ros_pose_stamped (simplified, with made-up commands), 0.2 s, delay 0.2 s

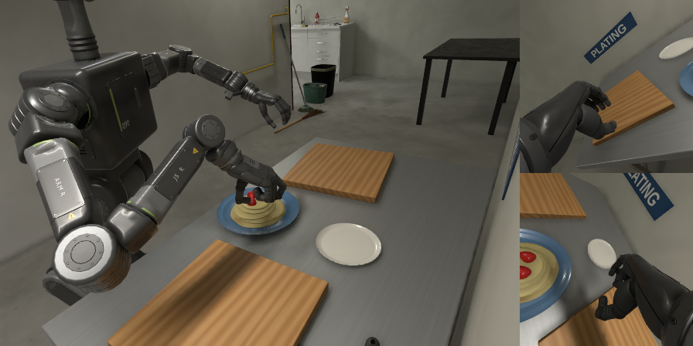R 433 -154 152, 0 1 -100, 99 17 0, 28, tips 16 17 107, 16 77 107, 6 43 74, -10 41 66, -21 39 60. L 439 340 177, 38 -14 -91, -85 32 -41, 32, tips 15 -23 124, 21 -70 125, 4 -71 125, -13 -71 122, -28 -72 110. Base. Camera 547 -786 579, -15 87 -47, 99 13 -8
right_pose: {position: {x: 0.4329, y: -0.1544, z: 0.1519}, orientation: {x: -0.645, y: -0.764, z: -0.001, w: 0.003}}
right_gripper: {position: 0.0281}
right_thumb: {thumb_x: 0.0158, thumb_y: 0.0168, thumb_z: 0.1066}
right_index: {index_x: 0.0162, index_y: 0.0766, index_z: 0.1072}
right_middle: {middle_x: 0.0064, middle_y: 0.0433, middle_z: 0.0738}
right_ring: {ring_x: -0.0096, ring_y: 0.0407, ring_z: 0.0656}
right_little: {little_x: -0.0211, little_y: 0.0392, little_z: 0.0597}
left_pose: {position: {x: 0.4394, y: 0.3396, z: 0.1771}, orientation: {x: -0.558, y: 0.803, z: -0.171, w: 0.121}}
left_gripper: {position: 0.0321}
left_thumb: {thumb_x: 0.0151, thumb_y: -0.0233, thumb_z: 0.1243}
left_index: {index_x: 0.0212, index_y: -0.0703, index_z: 0.1251}
left_middle: {middle_x: 0.0043, middle_y: -0.0706, middle_z: 0.1254}
left_ring: {ring_x: -0.0126, ring_y: -0.0709, ring_z: 0.1216}
left_little: {little_x: -0.0279, little_y: -0.0723, little_z: 0.1095}
base: {forward: 0.0000, left: 0.0000, turn_left: 0.000}

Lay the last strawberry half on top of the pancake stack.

right_pose: {position: {x: 0.4374, y: -0.1657, z: 0.1514}, orientation: {x: -0.646, y: -0.764, z: 0.000, w: 0.002}}
right_gripper: {position: 0.0282}
right_thumb: {thumb_x: 0.0156, thumb_y: 0.0166, thumb_z: 0.1065}
right_index: {index_x: 0.0158, index_y: 0.0766, index_z: 0.1070}
right_middle: {middle_x: 0.0064, middle_y: 0.0433, middle_z: 0.0734}
right_ring: {ring_x: -0.0096, ring_y: 0.0406, ring_z: 0.0651}
right_little: {little_x: -0.0209, little_y: 0.0393, little_z: 0.0593}
left_pose: {position: {x: 0.4395, y: 0.3406, z: 0.1766}, orientation: {x: -0.558, y: 0.803, z: -0.170, w: 0.120}}
left_gripper: {position: 0.0324}
left_thumb: {thumb_x: 0.0152, thumb_y: -0.0231, thumb_z: 0.1243}
left_index: {index_x: 0.0212, index_y: -0.0704, index_z: 0.1250}
left_ring: {ring_x: -0.0126, ring_y: -0.0713, ring_z: 0.1215}
left_little: {little_x: -0.0279, little_y: -0.0725, little_z: 0.1095}
base: {forward: 0.0001, left: 0.0002, turn_left: 0.000}
